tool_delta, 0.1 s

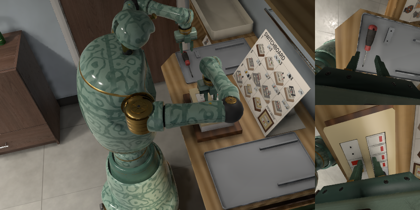R 121 1141 1044, 1 100 0, 99 -1 17, 29. L 31 1132 1412, 0 100 0, 98 0 19, 44. Base. Camera 1242, -8 74 67, 99 11 0

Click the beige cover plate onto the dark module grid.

R500499499501499500471 L500500500 B500500500
